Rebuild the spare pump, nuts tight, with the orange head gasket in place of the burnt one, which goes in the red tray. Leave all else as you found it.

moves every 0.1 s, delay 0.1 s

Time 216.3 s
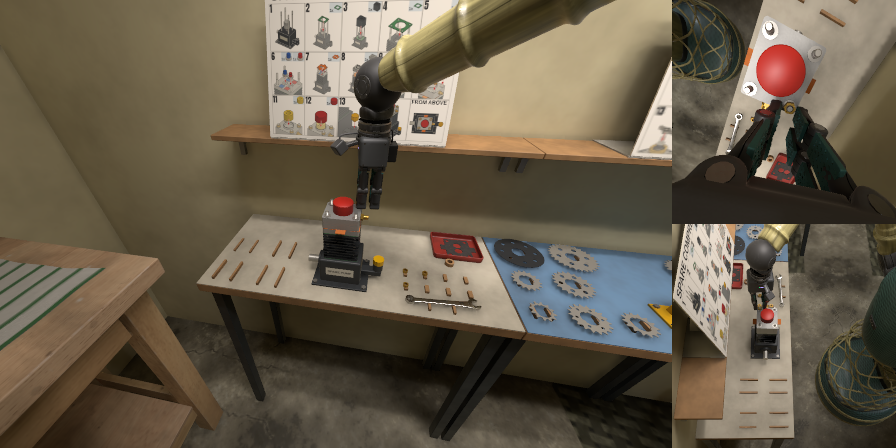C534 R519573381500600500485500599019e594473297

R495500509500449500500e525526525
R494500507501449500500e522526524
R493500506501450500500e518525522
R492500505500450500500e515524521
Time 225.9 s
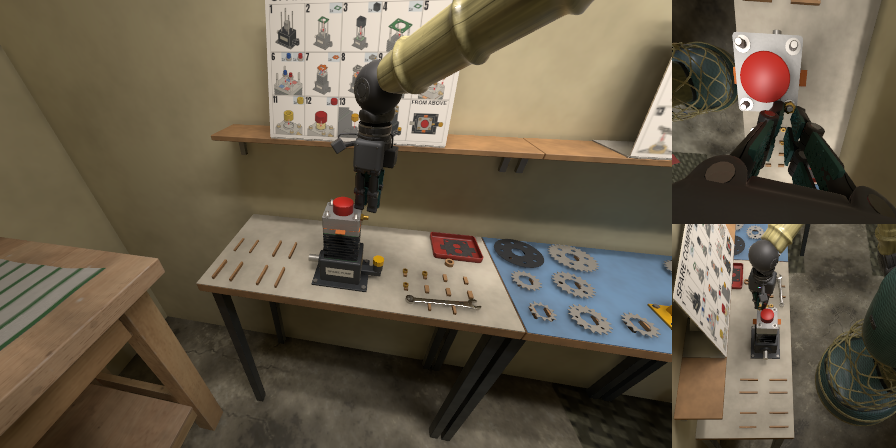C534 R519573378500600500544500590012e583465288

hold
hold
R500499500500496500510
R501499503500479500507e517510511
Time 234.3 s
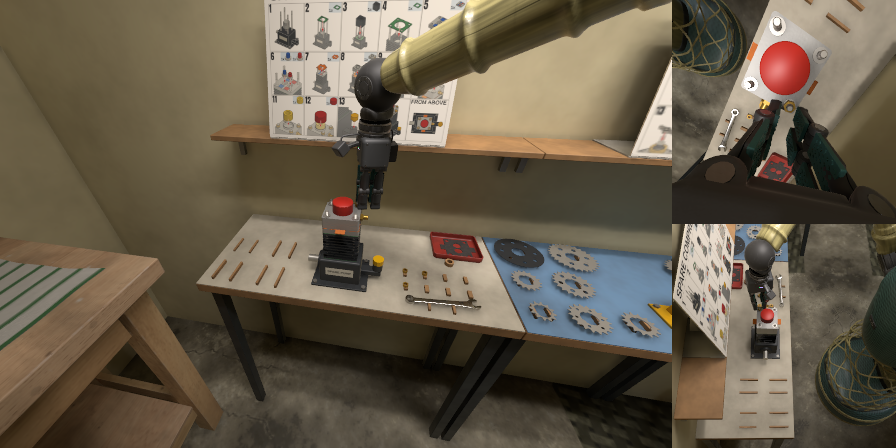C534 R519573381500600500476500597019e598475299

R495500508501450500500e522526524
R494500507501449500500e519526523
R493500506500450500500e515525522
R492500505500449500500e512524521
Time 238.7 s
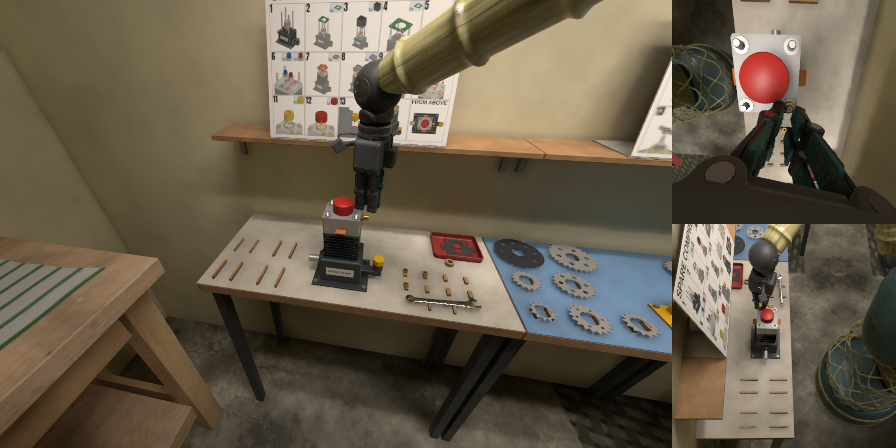C534 R519573378500600500544500590016e586466290

R500499500500499500500
hold
R499500501500497500500
R500500503500484500500e512509509
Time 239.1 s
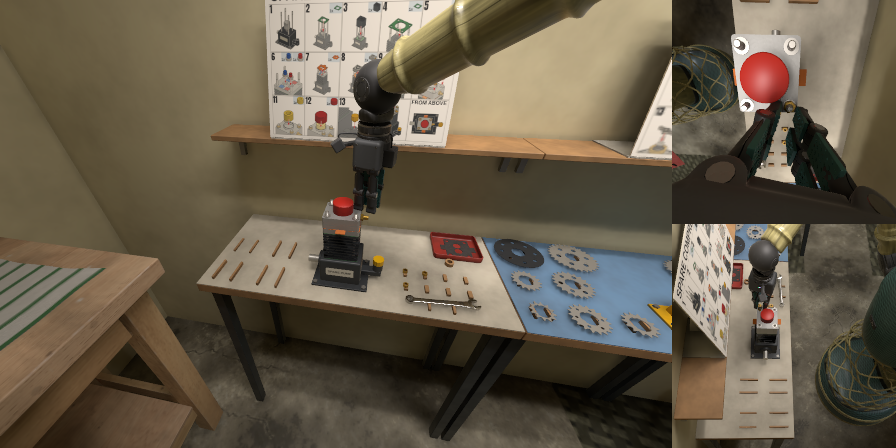C534 R519573378500600500543500591019e586466290

R500499505500469500500
R501500507500463500500e526519519
R500501507500462500500e526520520
R499500506500462500500e523520519
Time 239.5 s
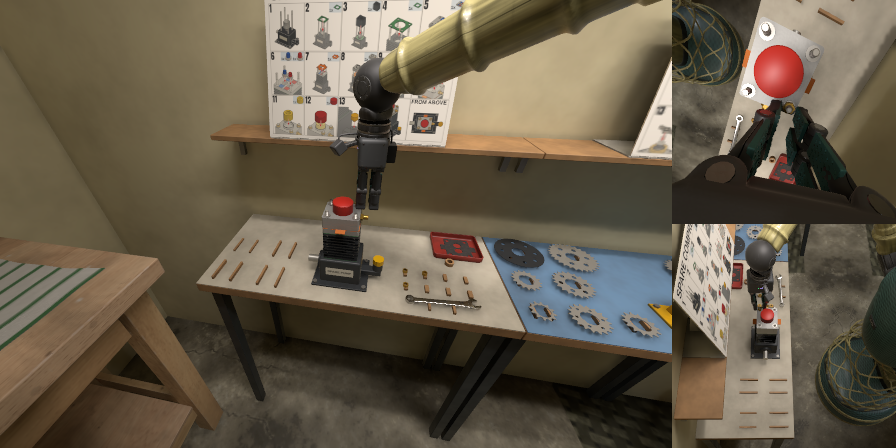C534 R519573380500600500493500600019e596474297

R499500506500464500500e519519516
R499500504501478500500e511512510
R499500501500492500482
R499499499500499500500
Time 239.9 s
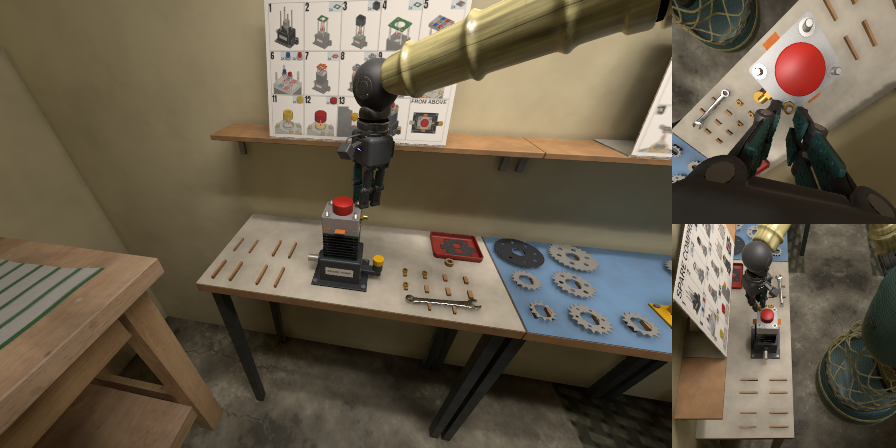C534 R519573382500600500459500591014e601479302

hold
hold
R500500499500503500500
R500500497500514500500
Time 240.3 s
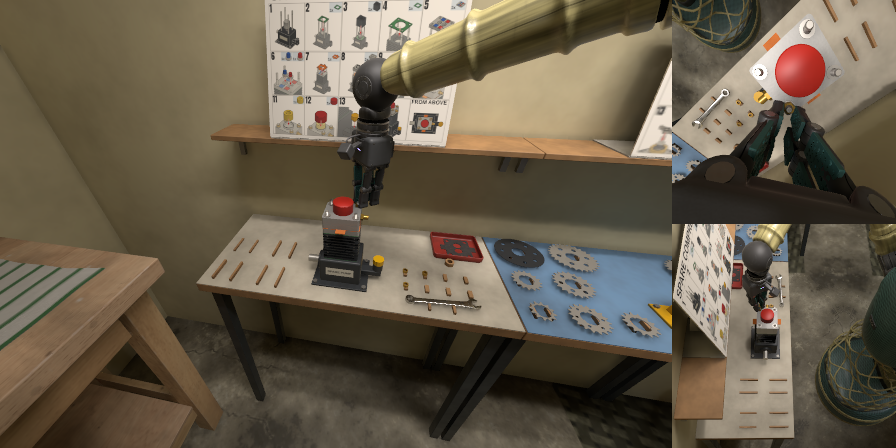C534 R519573382500600500461500592012e601479302

R501500495500527500500e486486488
R500500494499533500500e483484486
R500500494499532500500e481485486
R499500496499520499500e487490491
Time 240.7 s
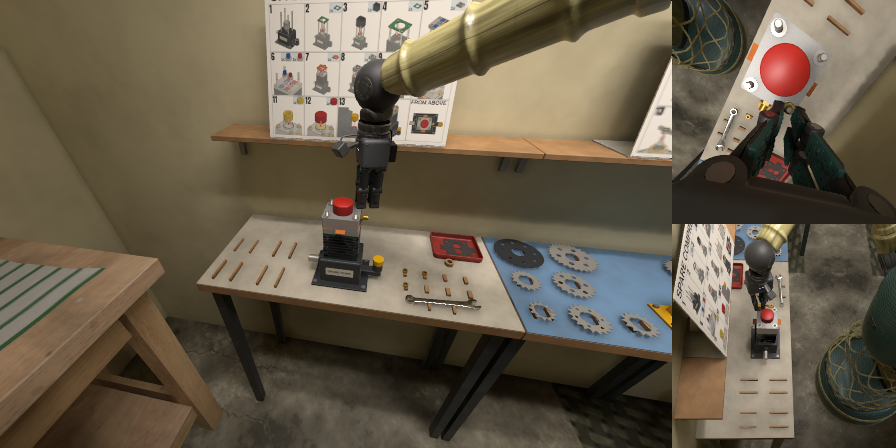C534 R519573380499600500504500600012e594472296

Re494496497
hold
hold
R500500500
R501500500500500500510
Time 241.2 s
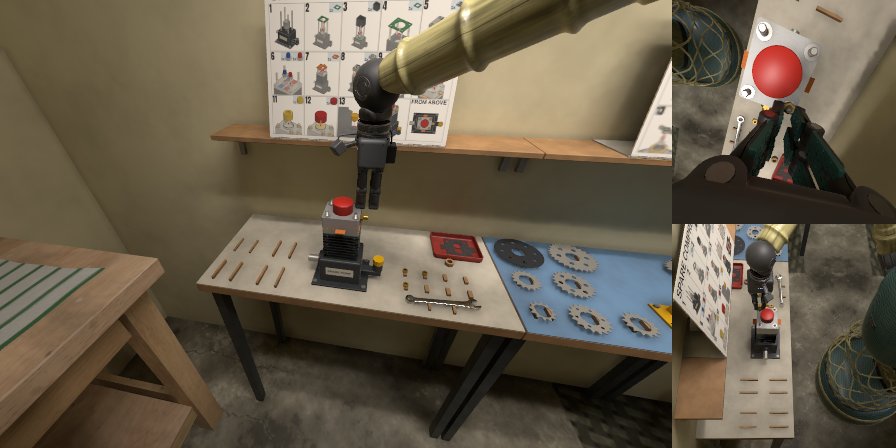C534 R519573380500600500510500599012e593471295

R501500500500500500507
hold
hold
R500500500500497500500
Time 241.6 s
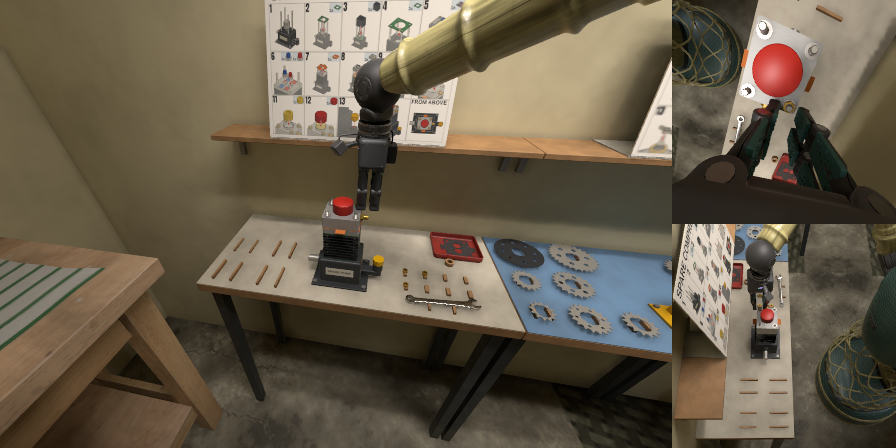C534 R520573380500600500510500599022e593471295

R499500502500483500500
R498500505500469500500e518516515
R498500507500463500500e522520518
R498500507500462500500e520521518
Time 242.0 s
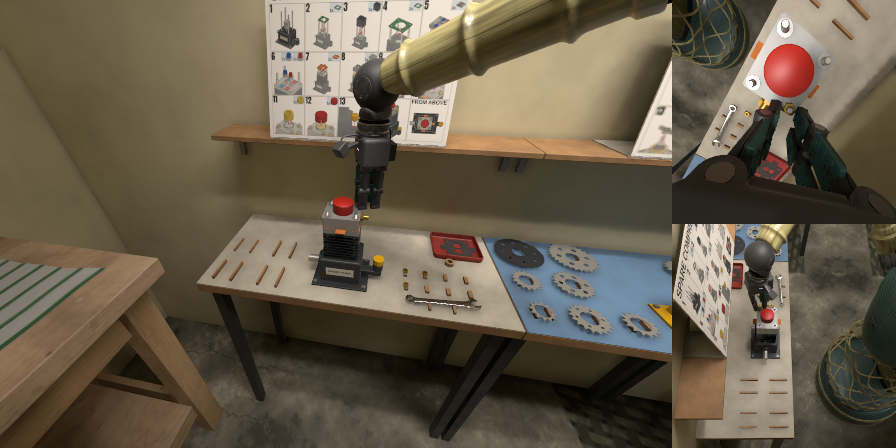C534 R519573381500600500471500596019e599477300

R496499505500462500500e517520517
R496500505500464500500e515518516
R498500504500478500500
R499500501500493500481
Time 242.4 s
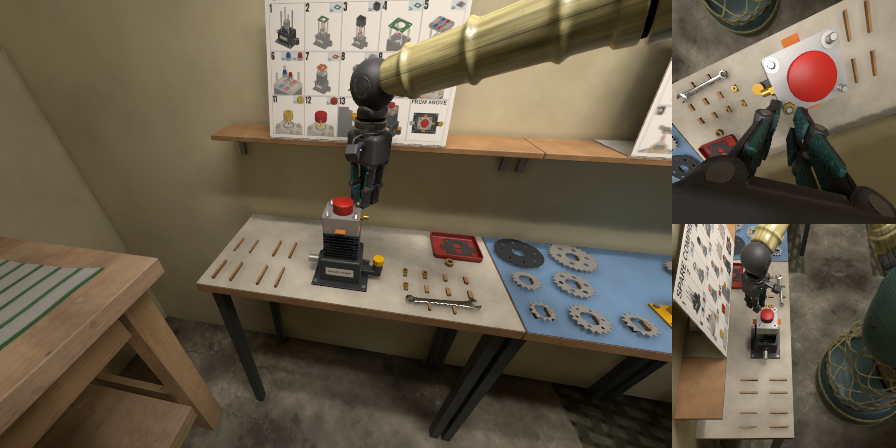C534 R518573384500600499430501572019e605484306

hold
hold
hold
R501500499500503500500
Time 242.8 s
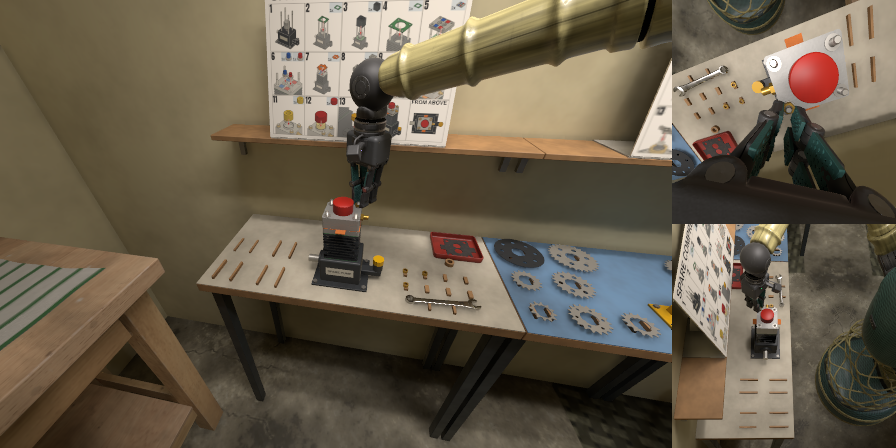C534 R518573384500600500430500571013e605484307

R502500497500516500500
R503500495500530500500e490485486
R503500494500537500500e486482484
R502500493499539500500e482480483
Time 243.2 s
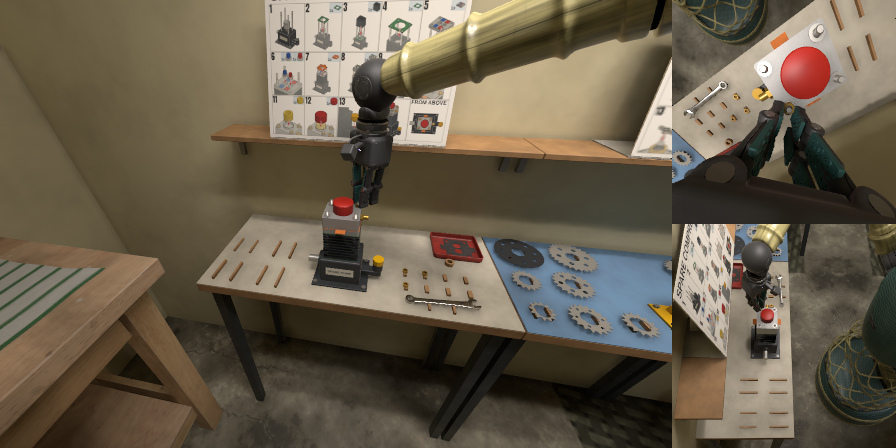C534 R519573382499600500461500592012e601479302

R501500493499540499500e479480482
R500500493499537499500e478482483
R500500496499523500500
hold
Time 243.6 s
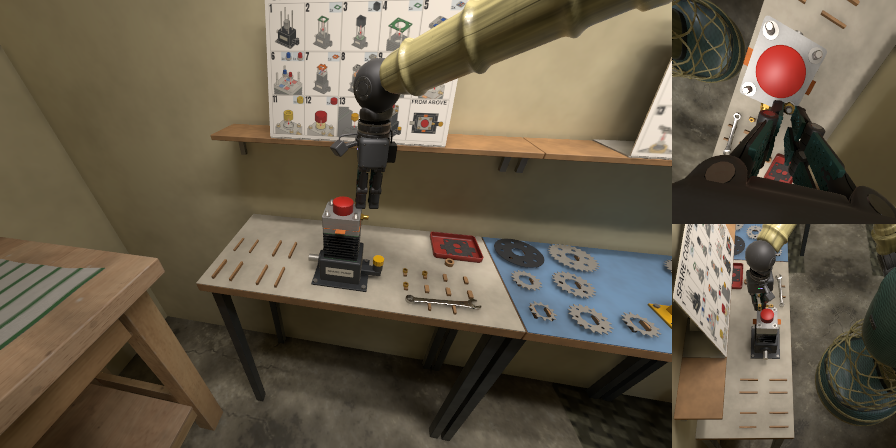C534 R519573380500600500508500600013e594472295

R500500499500502500500
hold
hold
R501500500500500500510
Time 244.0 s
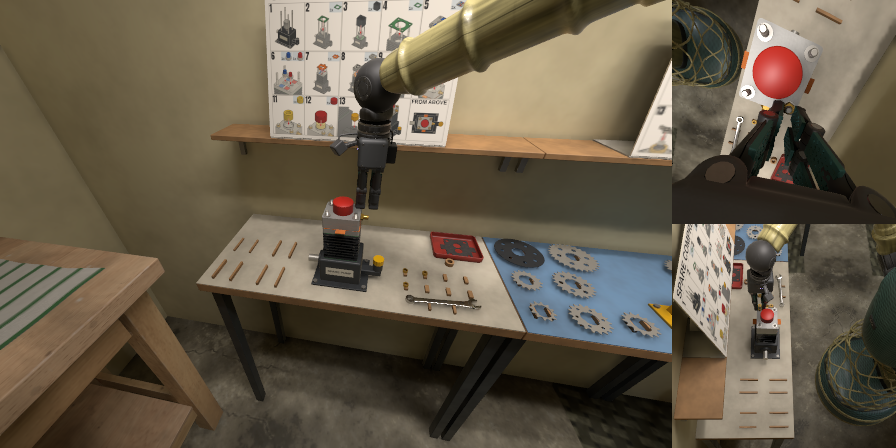C534 R519573380500600500509500600013e594471295

R501500500500500500509
R501500499
hold
hold
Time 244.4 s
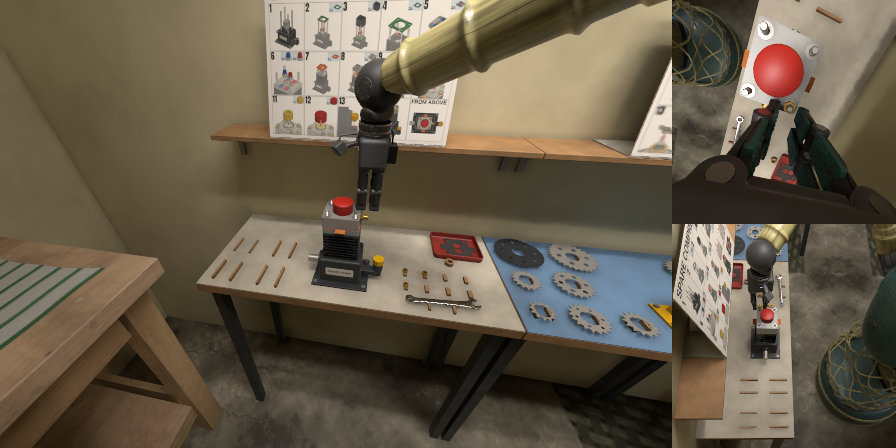C534 R519573379499600500509500600022e594471295

hold
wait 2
R500489500
R503481500500500499503
R517491499500496500500e516502495
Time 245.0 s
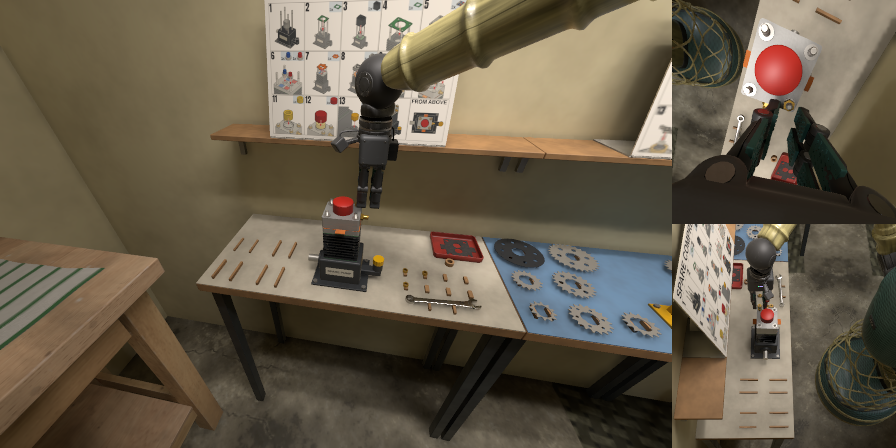C534 R520569379500600500509500600024e594470293

R532510498500492500506e531511498
R542524499500490500500e536515499
R542531498500489500504e535517500
R535536495500488500500e532517502
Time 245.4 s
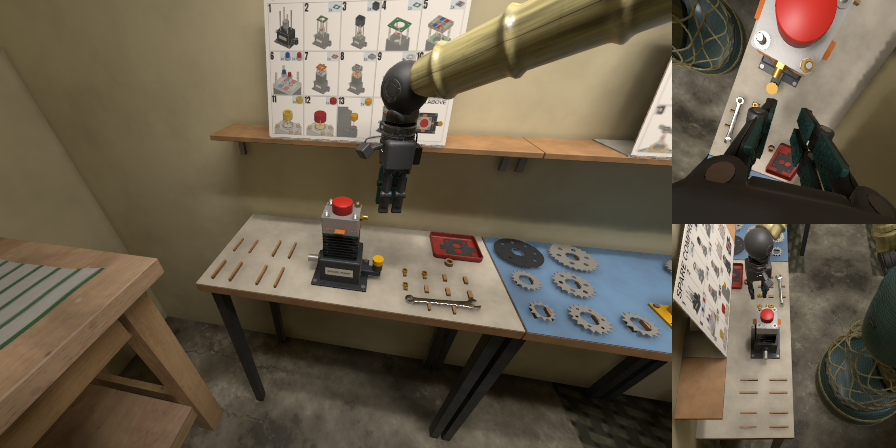C534 R536577379499600500495500600034e608476292

R528542493500487499508e526518505
R517547491500487499500e517516510
R505550489500488499500e508514515
R496549488500490500500e500512518
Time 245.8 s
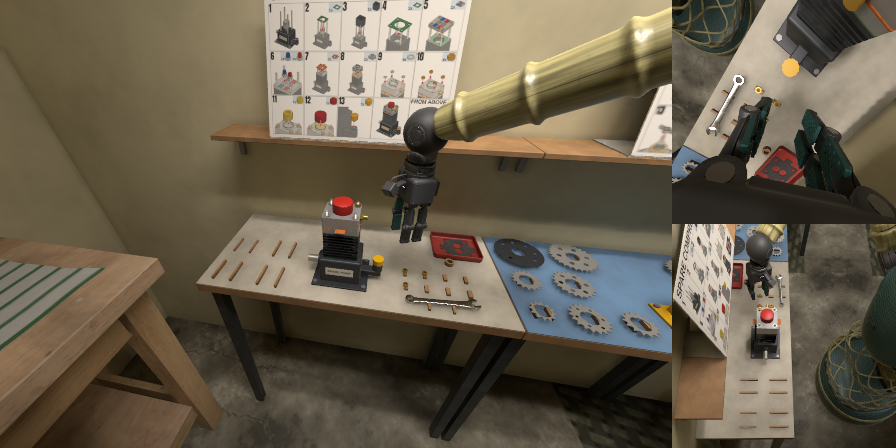C534 R544598375500600500476500597042e616484297

R493547489500491500500e497512519
R495537493e496510517
R498526497500498500500
R499513499
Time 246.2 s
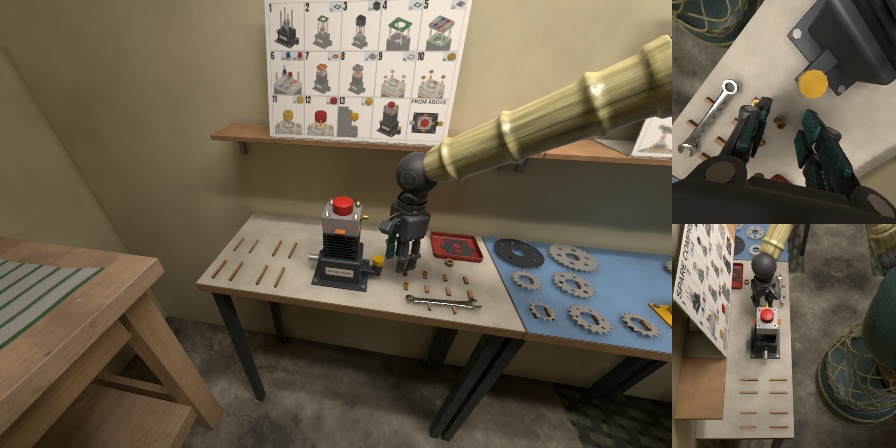C534 R542614371500600499468501595042e615488304

hold
hold
hold
hold
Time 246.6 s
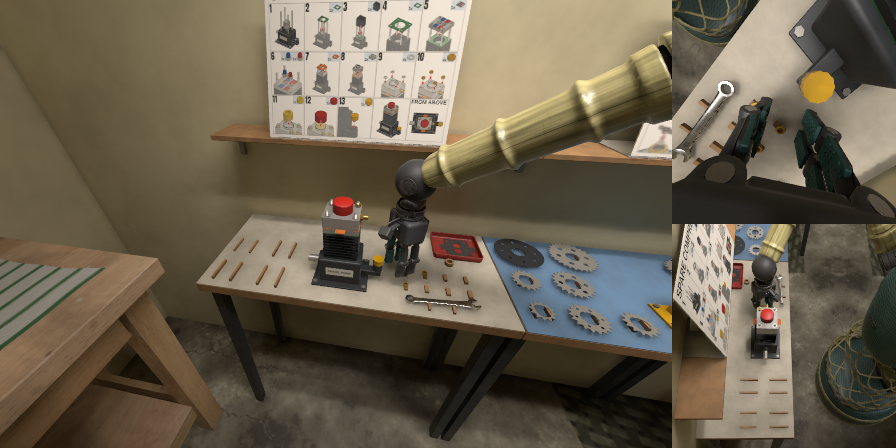C534 R542615371500600499468501595042e615488304

hold
hold
hold
R499500500
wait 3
R501506500501500500479
R501513501
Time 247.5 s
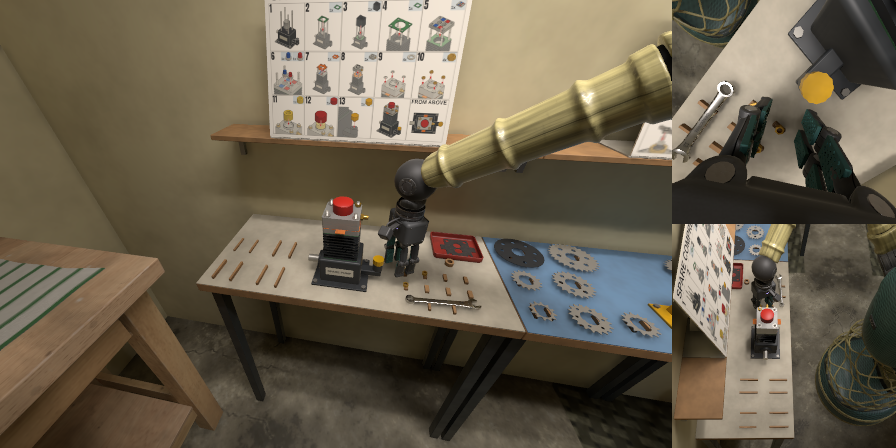C534 R542616372500600500468500595040e614488305

R501515501
R501513501e499505508
R500507500e501504505
R500502500
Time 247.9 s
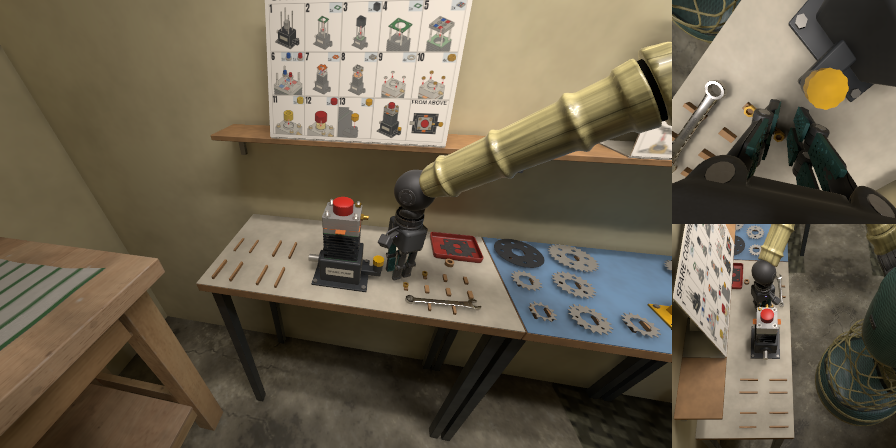C534 R542622372500600500468500595021e613490308

hold
R500500500500500500479
hold
hold
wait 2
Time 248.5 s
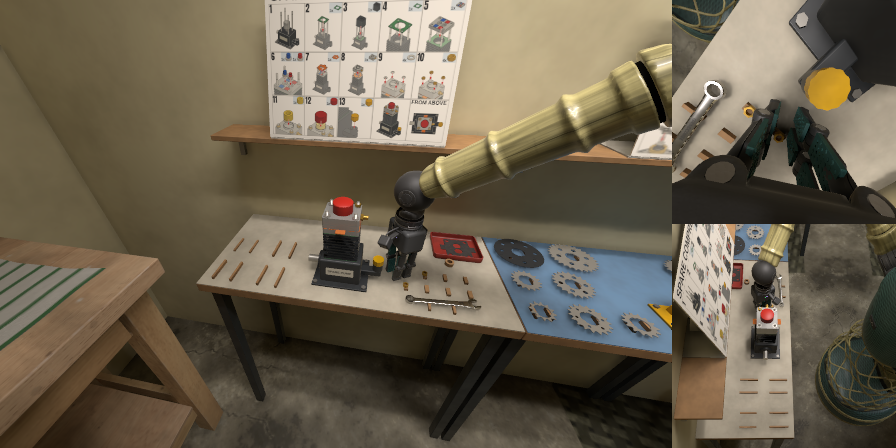C534 R543621372500600500468500595016e614490308

hold
hold
hold
R499490500
R500478498500499500500
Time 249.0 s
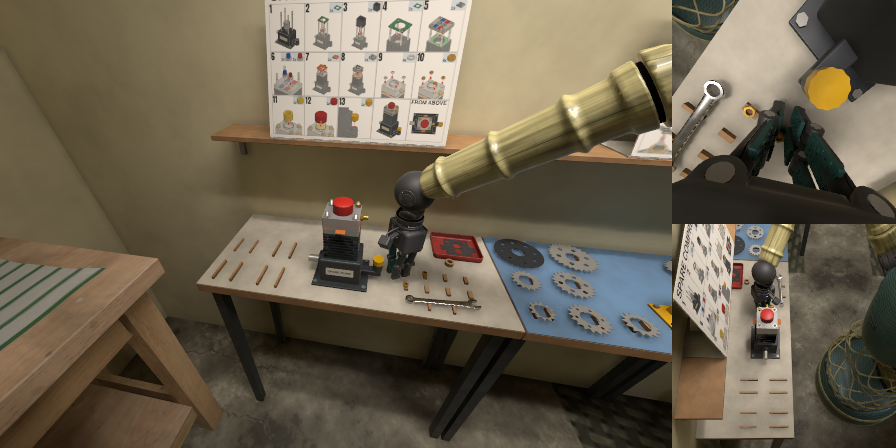C534 R542620372500600500468500595012e614489307

R502468491500495500500e514493479
R502463483500490500500e519494474
R490462480500486500500e511492478
R476463479500484499500e501491486
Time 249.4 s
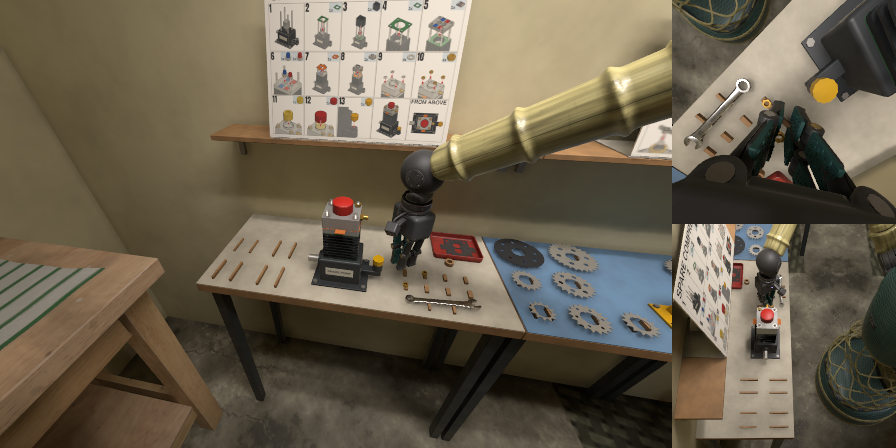C534 R541605366499600501456499590012e619486297

R467464480499483499500
R465465481499483500500
R465466481499483500500e490491496
R464466482499484500500e490493498
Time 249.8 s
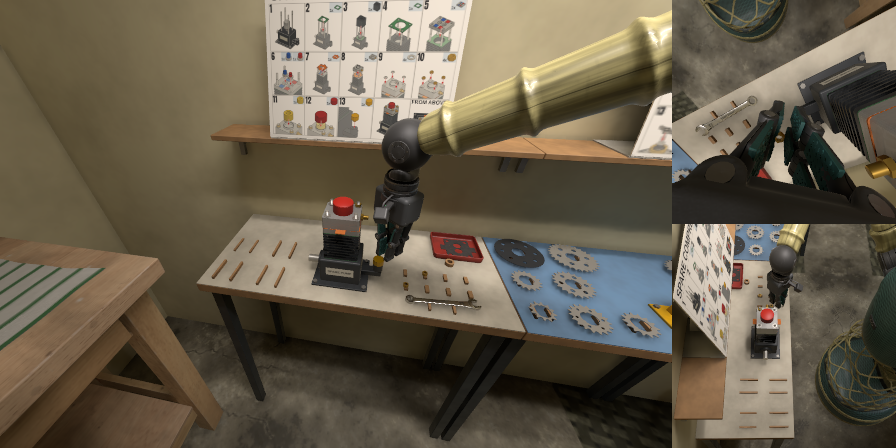C534 R527589358500600501435500576012e616481293

R463466485500484500500e488493500
R463466488500483500500e485493503
R461466492499482500500e482494507
R460468499499482500500e479497512
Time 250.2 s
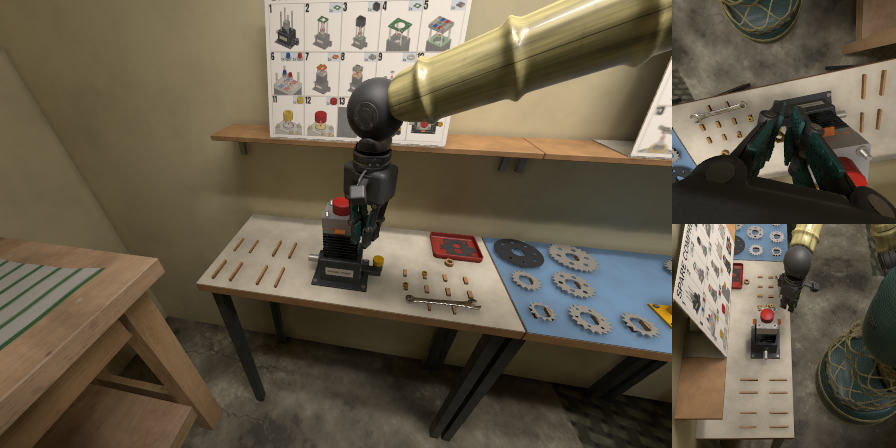C534 R512574353501600501418500557012e609478294

R461474512499482501500e476501521
R465481525500483501500e475505527
R472490528500486500500e478508527
R480499525500490500500
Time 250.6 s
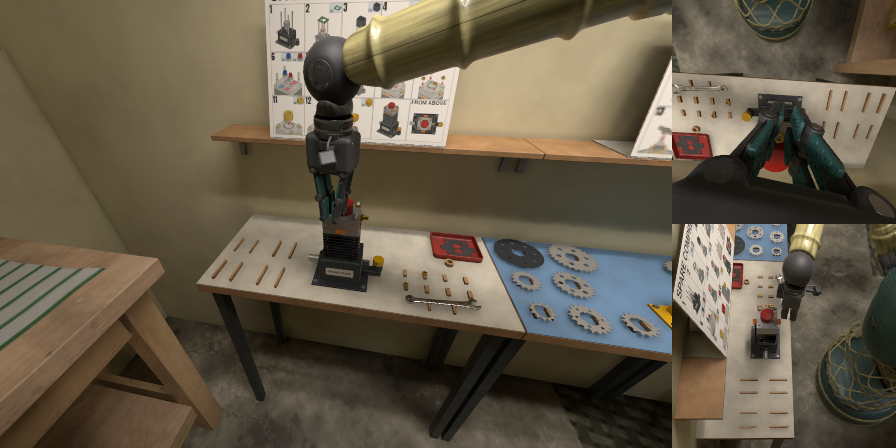C534 R497565361500600500406501535012e599479304

R489507514500494501500
R496512505
R500509501501500500500
hold
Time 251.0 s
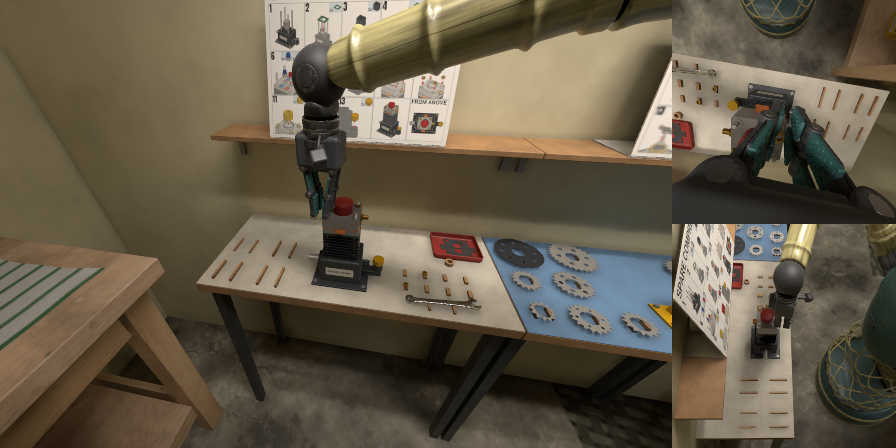C534 R494569365500600500405500530012e596481308

hold
hold
hold
R499503500
R499507500
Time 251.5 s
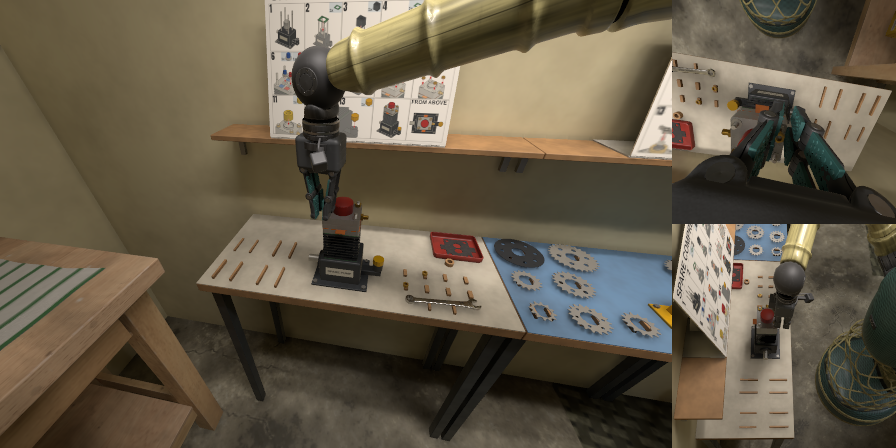C534 R494569365500600500405500530012e596481308

R500508500
R500507500500503500500
R496506501499519501500e491494497
R493502502499536500500e480485490
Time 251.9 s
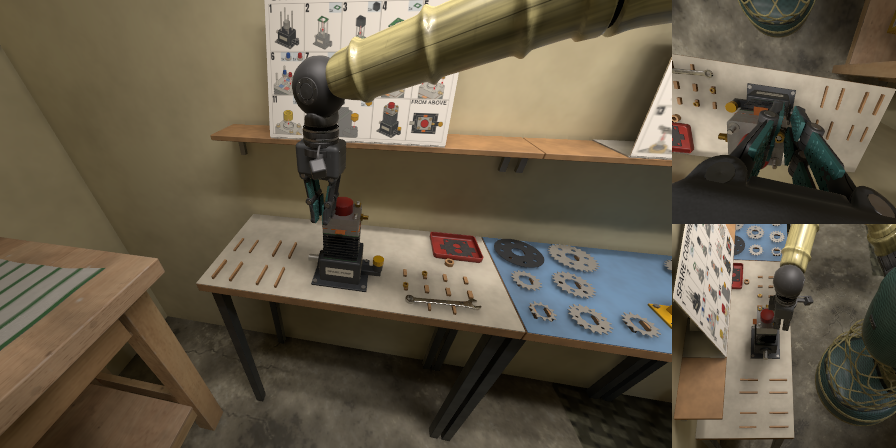C534 R494572365500600500409500541012e594480307

R492501504500544500500e472480485
R493501505500546500500e470479482
R494501506500546500500e469480482
R495501507500546500500e468481482
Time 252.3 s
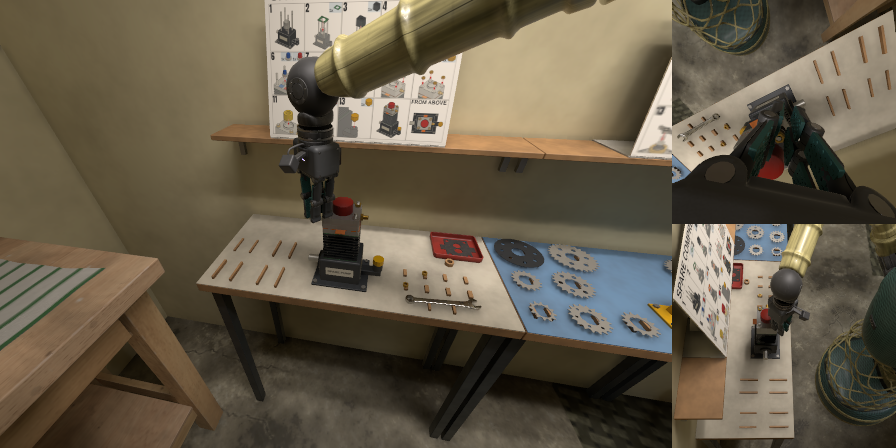C534 R491572368500600500454500589012e582471301

R496501507500546501500e467482482
R498501508500546501500e466484481
R499501508500546500500e465486481
R500501507500543500500e467488482
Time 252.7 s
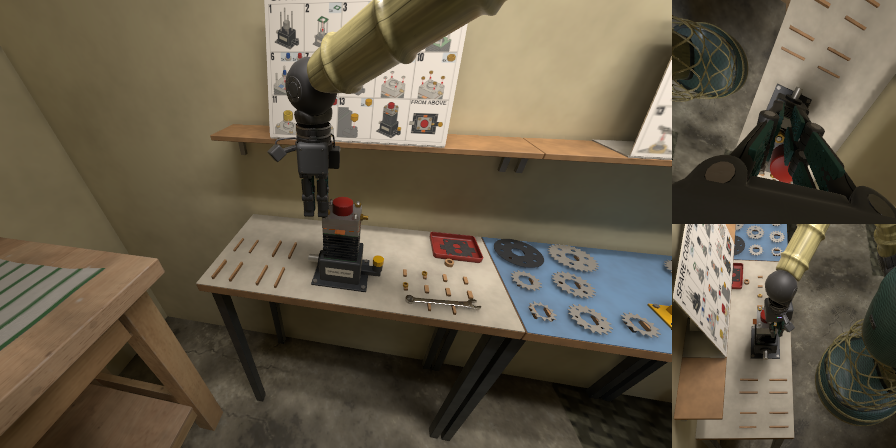C534 R491572371500600499522501598012e568465293

R500501504500526500500
R499501500501509500500
hold
R498501499500501500500
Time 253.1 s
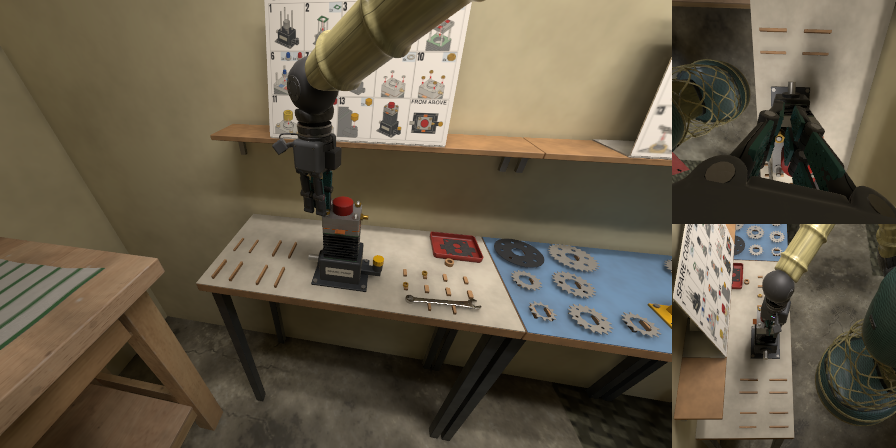C534 R491572373500600501543499590012e562462290

hold
R499501499
R499501498500497501510
R499501495500479500507e519506510
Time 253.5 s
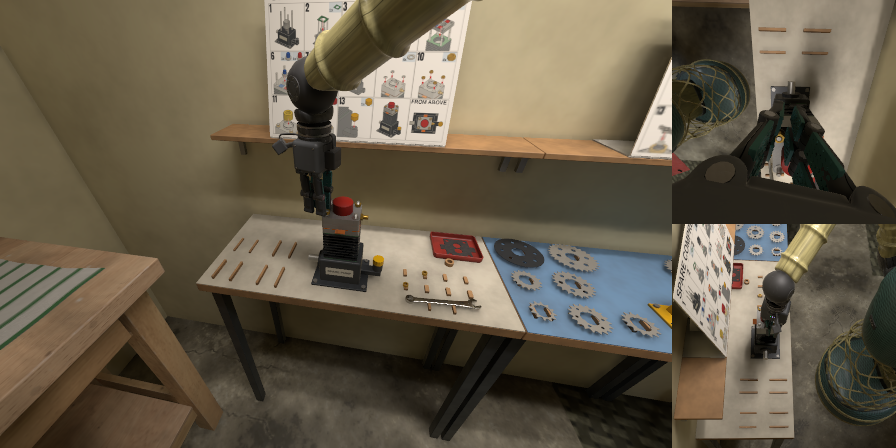C534 R491572372500600500542500591019e563463290

R499501492500460500500e532512518
R500500491500451500500e537516520
R501499491500449500500e538518521
R502499491500449500500e537520521
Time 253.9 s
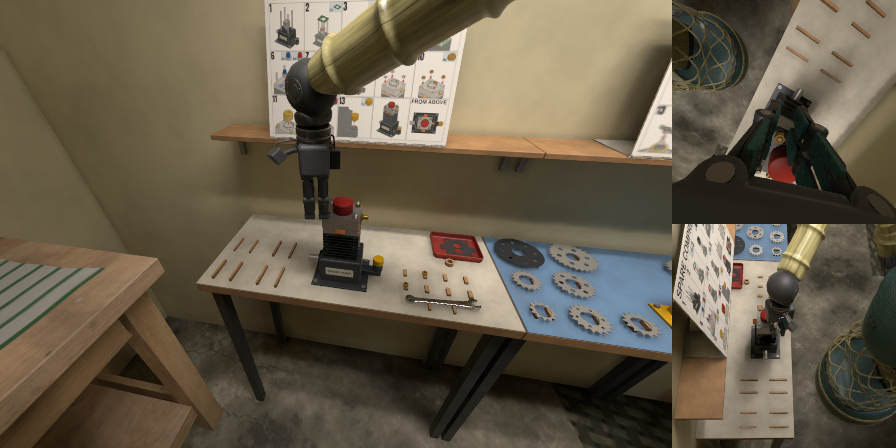C534 R491572369500600500476500597019e577469298

R504500491500450500500e536521521
R506501492500450500500e535523520
R508500494500450500500e533524520
R508500495500449500500e531526520
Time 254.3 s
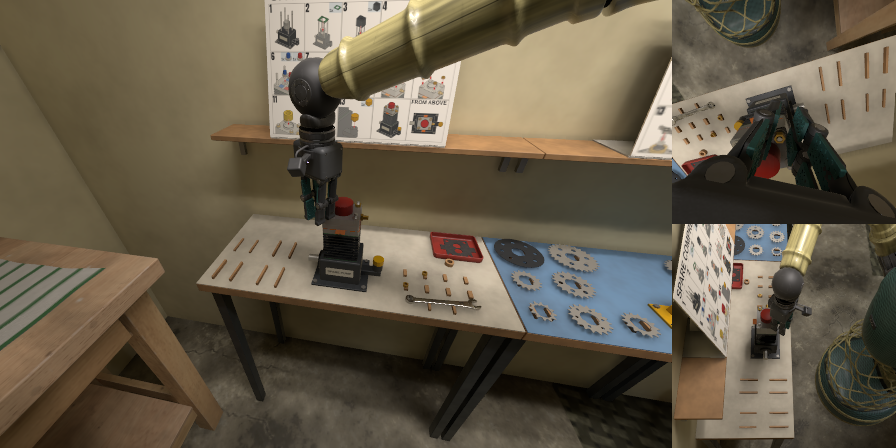C534 R493573365500600500415500553019e593479307

R508500497500453500500e527525518
R505501499500471500500e516516511
R501500500500493499481e502504503
R495499500500520499500
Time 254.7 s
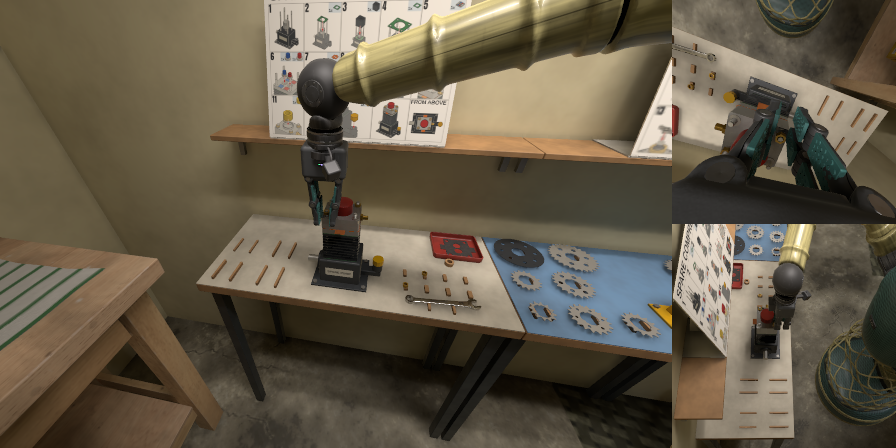C534 R495573365500600500401500512018e600485311

R491500502499541500500e476479485
R492500503499550500500e472476483
R492500505500551500500e469475481
R493500506500552500500e467475479
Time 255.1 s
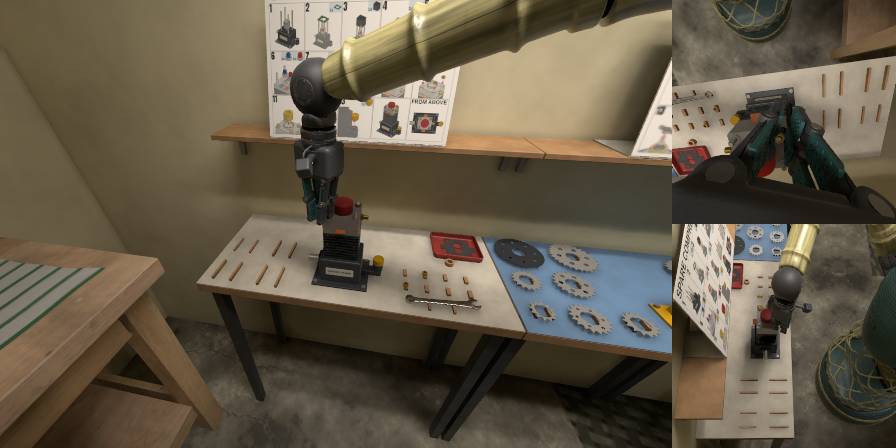C534 R492573366500600500430500571012e588476305

R495500507500552500500e465477479
R496500508500551500500e464479479
R498500508500551500500e463481478
R500501509500552500500e462482478
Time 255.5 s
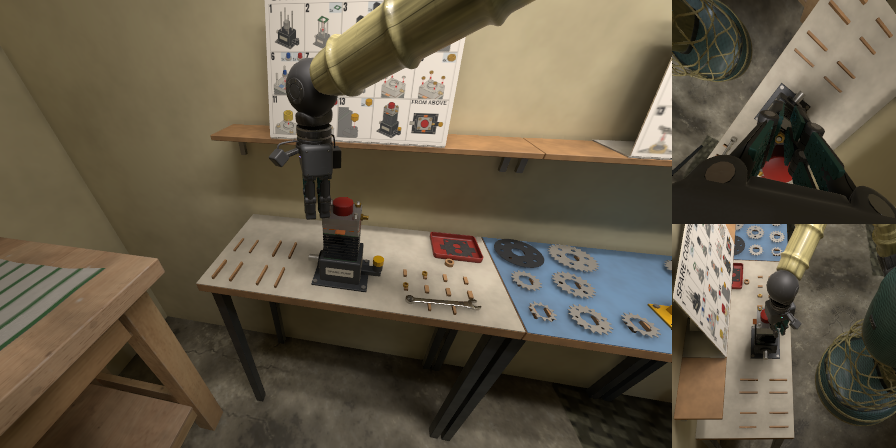C534 R491572370499600499498501600012e573467296

R501501508500549500500e463485479
R501501504500530499500e475491486
R500500500501507499510e492497495
R499500495501481500507
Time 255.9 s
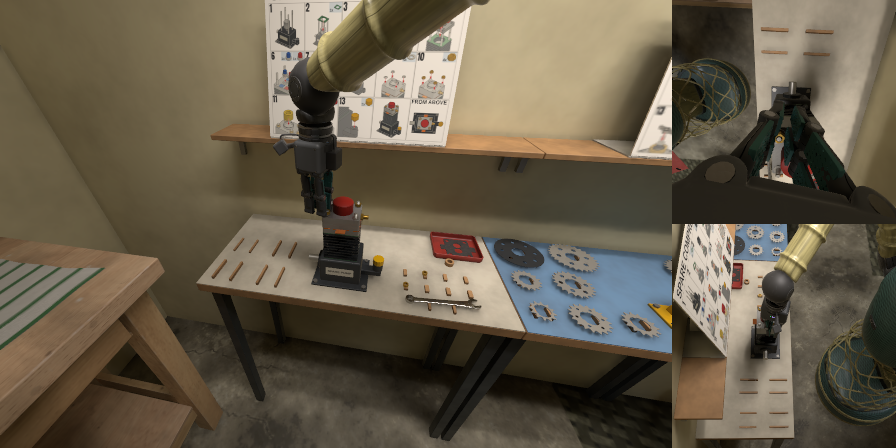C534 R491572372500600500541500591017e564463291

R498500492500461500500e529511516
R500500491500451500500e537516521
R501500492500449500500e537518521
R503500491500449500500e537520521
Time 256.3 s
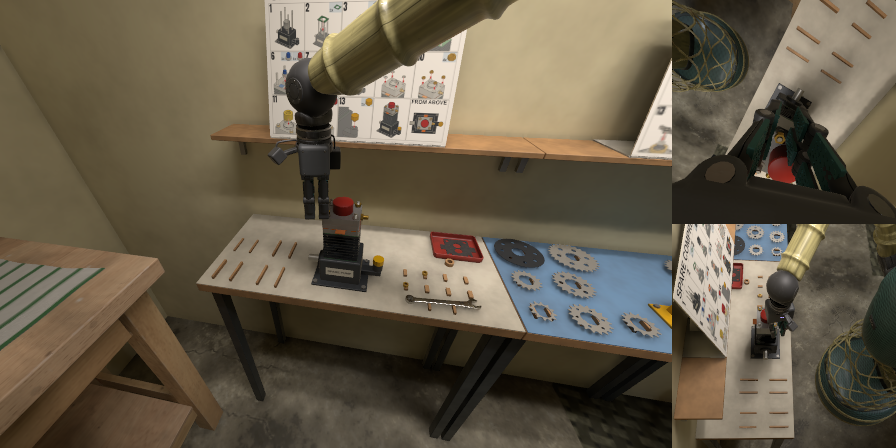C534 R491573369500600500475500597019e578469298

R504500491500450500500e536522521
R506500493500450500500e534523520
R507500494500450500500e533525520
R508500495500450500500e531526519
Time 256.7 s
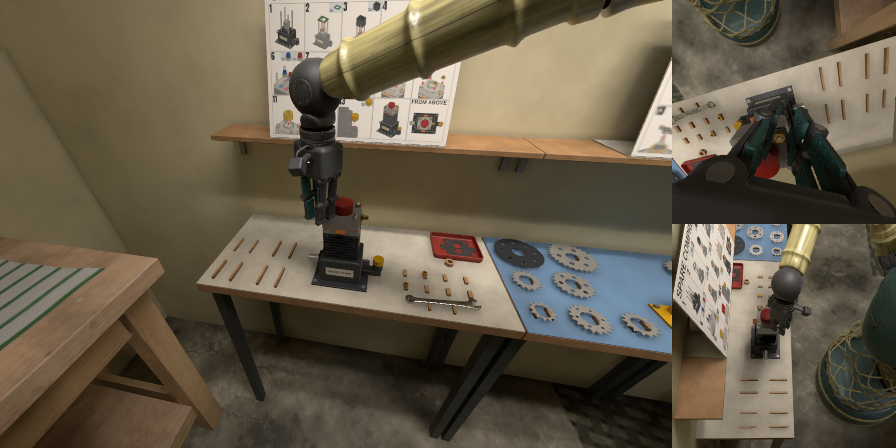C534 R493572365500600500415500553019e593479307

R508500497500453500500e527525517
R505500498500471500500e516516511
R501501499500493500481
R495500500500520500500
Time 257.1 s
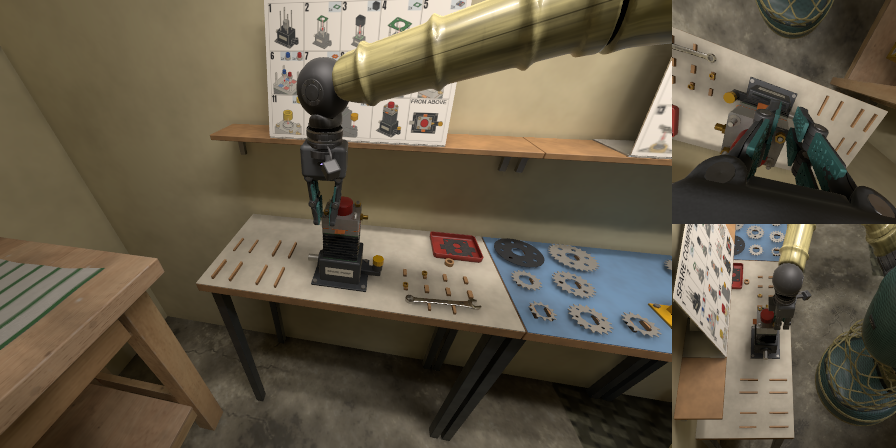C534 R495573364499600500401499512016e600486311

R492500502500541500500e476478486
R492500504500550499500e470475483
R492500506499551500500e468475481
R494500507499552500500e466476479
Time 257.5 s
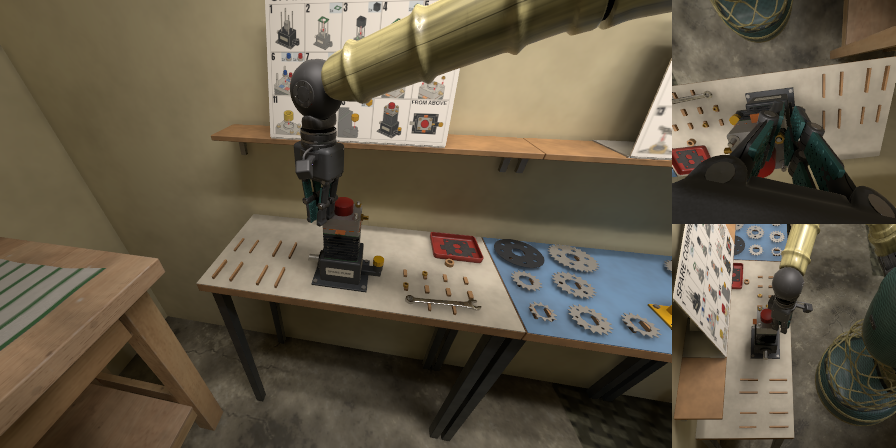C534 R492573366500600499429500571012e589476305

R495500508500552500500e465477479
R497500508500552499500e464479479
R499500509500552499500e462480478
R501500509500552499500e461481477
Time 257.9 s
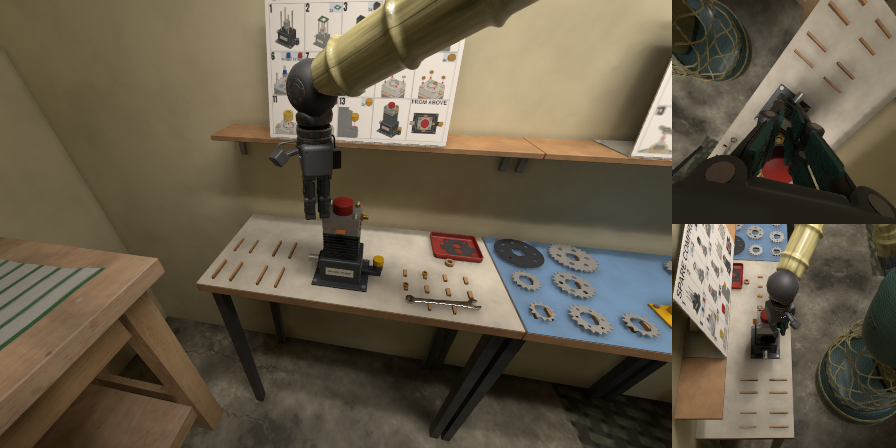C534 R491573370499600499499501600012e574467296

R502500508500548499500e463484479
R502500504501530499500e475490486
R501500500501507499510
R499500495500481499507
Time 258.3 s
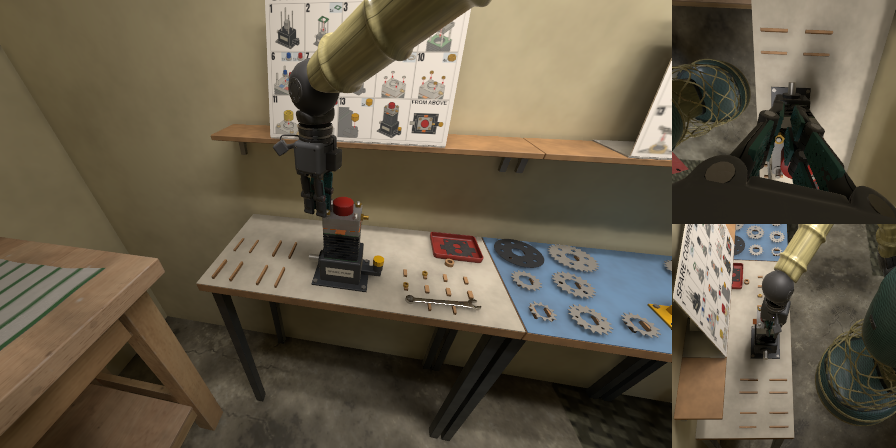C534 R491573373500600500541500591016e564463291

R498500492500460500500e528511515
R500500491501451500500e537516520
R502500491501450500500e538519521
R503499491500449500500e536521521
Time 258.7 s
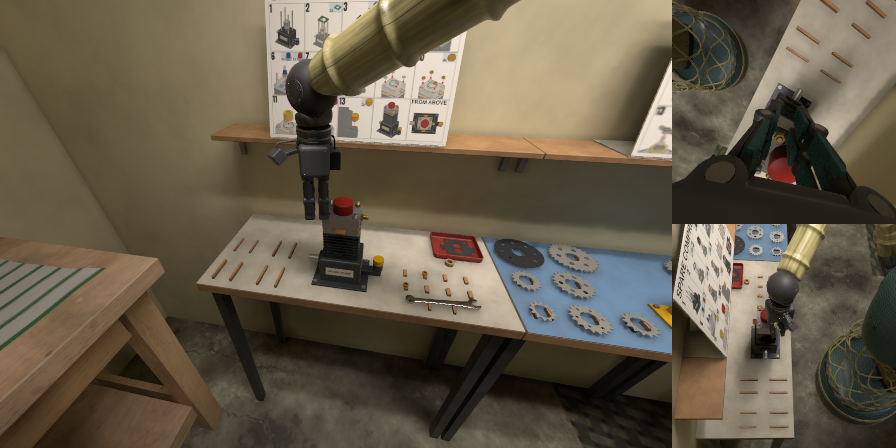C534 R491573369500600500476500597019e578469299

R504500491500449500500e535522521
R506500493500450500500e534523521
R507500494500450499500e532525520
R508500495500450499500e530526519
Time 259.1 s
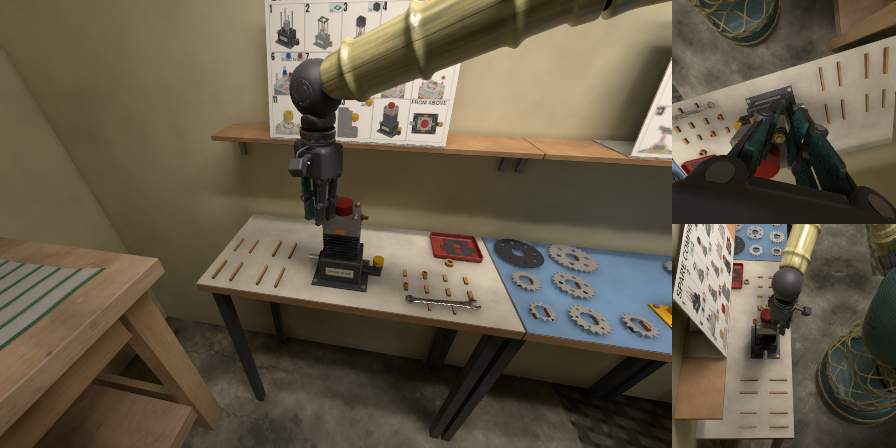C534 R493573365500600500415500553019e593479307

R508500497500453500500e527525517
R505500499500471500500e516515511
R501501499500493500481
R495500500499520500500
